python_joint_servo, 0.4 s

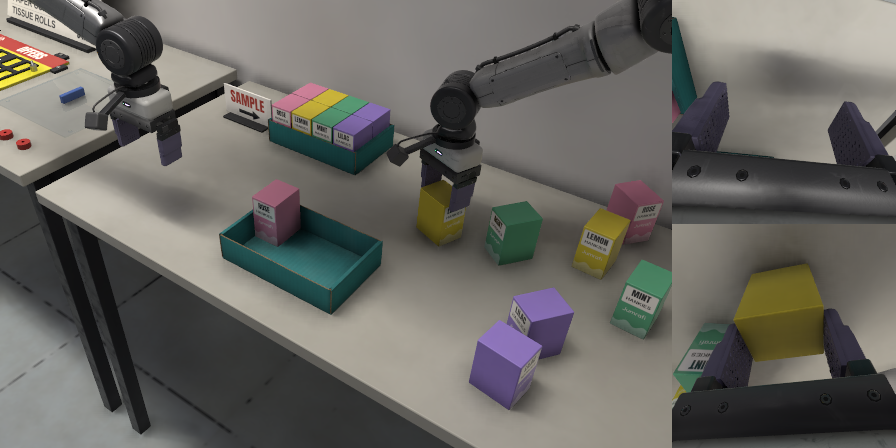R joints 47 37 -122 107 28 -57 -57, 224 -180 90, 0 0 -100, 37 93 0, 65. L joints -37 54 -63 128 -15 -67 81, -53 238 162, 0 0 -100, -2 100 0, 94. Torso joints 633. Base. Camera -612 -553 715, 64 46 -62, 59 -81 1
right.servo_j([0.819, 0.642, -2.130, 1.868, 0.497, -0.995, -0.993])
right.gripper.move(0.065)
left.servo_j([-0.644, 0.951, -1.104, 2.228, -0.267, -1.174, 1.419])
left.gripper.move(0.094)
torso.move(0.633)
base.move(0.000, 0.000, 0.000)

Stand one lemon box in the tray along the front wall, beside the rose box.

right.servo_j([0.886, 0.703, -2.121, 2.035, 0.524, -1.093, -0.986])
right.gripper.move(0.063)
